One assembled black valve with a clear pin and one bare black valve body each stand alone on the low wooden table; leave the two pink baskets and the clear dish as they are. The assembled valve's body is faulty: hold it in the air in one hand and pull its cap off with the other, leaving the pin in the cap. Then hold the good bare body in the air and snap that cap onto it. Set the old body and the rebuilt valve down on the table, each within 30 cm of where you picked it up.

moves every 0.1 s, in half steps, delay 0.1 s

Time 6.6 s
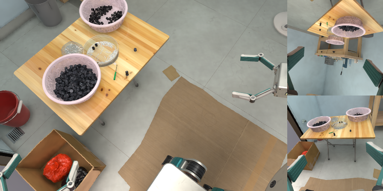C566 R583645335414537534536498593144e634543345 L437633262507546588401494510144e442609120

hold
R500506500 L500508500
R501520498e500518500 L500524500e508526501
R503540499498500499500e500538500 L503544499498500499500e513550501
R503558497e499556502 L503562499e514568502
R503564499e497562503 L501568498e513572501
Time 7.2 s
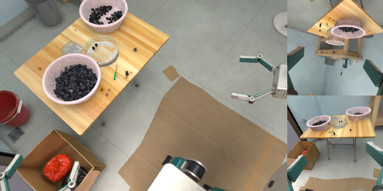C566 R583648335414537534536498593144e634546344 L437637262507547588401494511144e443612120

R501562498e493562506 L500564500e508570501
R500556500e490560508 L500556500e506568501
R497544501e483552514 L499538502e501564503
R497526503502500501500e483536514 L497518501502500501500e498550504
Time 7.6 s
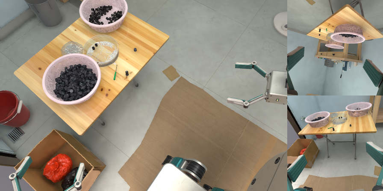C566 R584658334414538534536498593144e634556345 L438647262507547588401495510144e445624121

R497510503 Le499528502
L497498501
hold
hold
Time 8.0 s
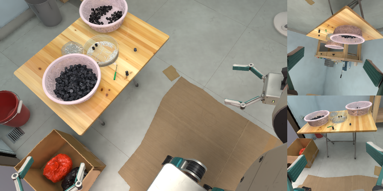C566 R583661335414537534536498593144e631560347 L437649262507546588401494510144e444630121

hold
hold
R500500500521492492500 L504502502500498496500
R500500500543482482500 L505500504498496490493
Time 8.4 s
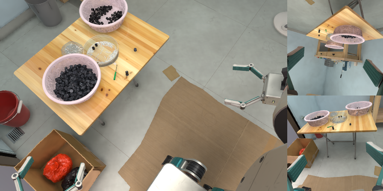C566 R583661335414537534536498593144e631560347 L437649262507546588401494510144e444630121

R500500500572468471500 L508500510497494483500
R500500500596458463500 L511500514496492476487
R500500500610452456500 L514500517496490470500
R500500500618450453500 L514500517495488467495
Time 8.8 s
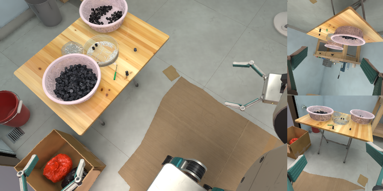C566 R583661335413537534519462591144e632560347 L438649263508547588400502508131e445632123

R500500500620450454500 L516500518494488464500
R500500500621448452500 L515500520492488464494
R500502500621448452500 L517498521492488464500
R500500500621448452500 L517498521492486464495
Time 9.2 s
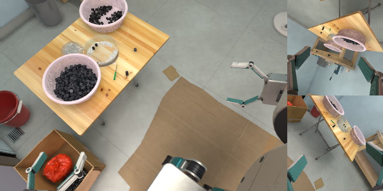C566 R583661335414537534481413547144e632560346 L441649266511548587402522501120e447635128

R500500500621448452500 L516498518492486464500
R503500499621448452500 L516496518492486464494
R500500500621448452500 L515496520492486465500
R500500500621448452500 L517496521492488465495
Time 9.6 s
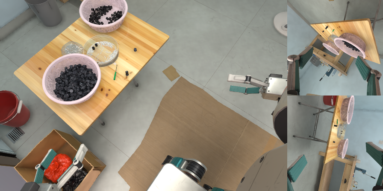C566 R583661335414537534454415474144e632560346 L443649269515549586409542492109e450638133

R500500500620448454500 L517496521492488465500
R500500500620448454500 L518496519490486465494
R500502500621448452500 L516496518490486465500
R500502500621450452500 L516496518490486465494
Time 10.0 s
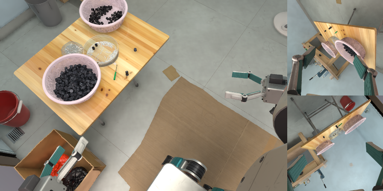C566 R583661335413537534454467418144e633560346 L446648273518549585420558483097e452641138

R500500500621450452500 L515496520490486465500
R500500500621448452500 L517496521490486465495
R500500500621448452500 L517494521489486466500
R500500500618448453500 L518494519489486466494
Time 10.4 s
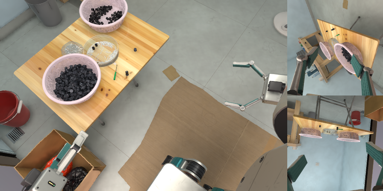C566 R583662335414537534481539410144e633560346 L449648276522550584436572474086e454643144

R500500500609454458500 L516494518489486466500
R500500500594460464496 L516496518487486466495
R491500505567468473500 L517496521487486466500
R480500511541474483486 L517496521487486466494
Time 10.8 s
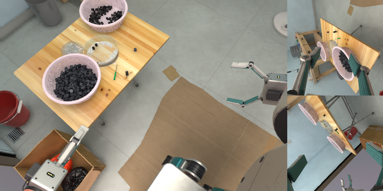C566 R583662335414537534517585451144e633560345 L451647279525551582453581464075e456644149

R460500519523474488500 L517496521487486466500
R446502526517470492489 L516496518486486467494
R434502534517464492500 L515496520486486467500
R428502537519460493489 L515496520486486467495
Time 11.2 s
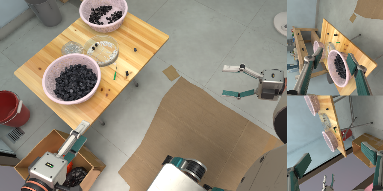C566 R578662337412538528530591472119e632557346 L454646282529552581473585455063e458645155

R425500538520458494500 L515496520486486467500e520506538
R423500538522456495489 L516498518484484467494e518506537
R425500538523456497500 L518498519484484467500e508502530
R426500537523456497489 L518500519484484467495e494496523
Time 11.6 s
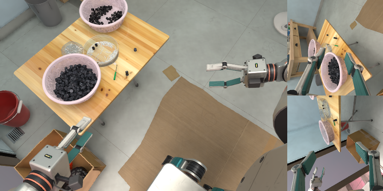C566 R566662343408538511537592491096e630553347 L457645286532553579493584447051e460646161

R426500537524458500500 L518500519484486467500
R427502535526458501489 L518500519484486468494
R427504535528460502500 L515500520484486468500e499496526
R429504536530460503489 L515500520484486468495e493494521
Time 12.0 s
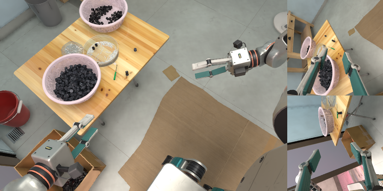C566 R553662349408538493537592513074e629554348 L459645289535553577513579440040e460646165

R429506536530462503500 L515502520484484468500e493494521
R429506536531464503489 L518502519484484468496e494494519
R431510535533464504500 L518504519484484468500e499496522
R432512533536466503488 L516506518484486468500e495494520
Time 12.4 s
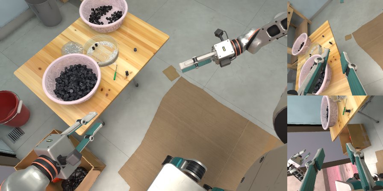C566 R542663355410539479530589535052e631562347 L462646292538554575532569435031e459645169

R433514531537468501500 L516506518481486469500e489492519
R433516531539470500491 L515506520481486469497e485490518
R434520529540472499500 L515506520481484469500e493494521
R435522527541474497500 L515508520481484469500e503498521
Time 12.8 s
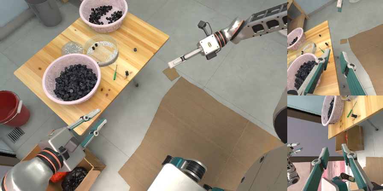C566 R530665360414542470519580557030e631574346 L465647295542554573549554432028e458644172

R436524524542476495500 L518510519481484469500e503498521
R439526523545478494500 L518510519481484469500e498494519
R443530520544478489500 L516514518480484471500e500494520
R443530518545480488497 L515514520480486471500
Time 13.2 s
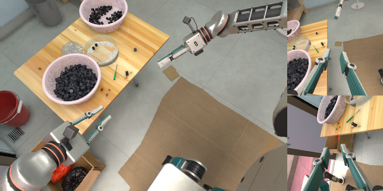C566 R520669364420551468510564576031e627584346 L467648298545554571563537432028e458643176

R446532517544482485500 L515516520480486471500
R448532514544484485500 L518516519480486471500e509498524
R450534513543484482500 L516516518480484471500e501496518
R450534513544484481500 L514516517481486474500e500496515
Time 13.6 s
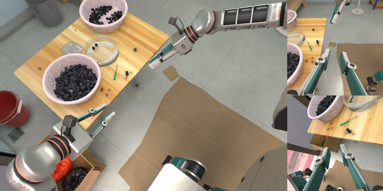C566 R511674366427564474505542590027e621589348 L470651302548555569573518434028e459643180

R453536512543486478500 L511512514485488480500
R453536512542486475500 L508510510489492486500
R456536509538488474500 L506506505493494490500
R460532510536488475500
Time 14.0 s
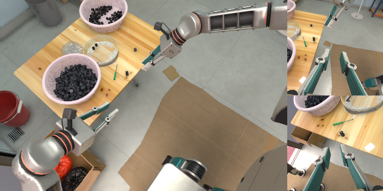C566 R503680368437577485500520598028e614591350 L472653304550554567579502439028e459642182

R467528509530490478500
R476520509523494484500 L500500500
R487512505513496491500
hold
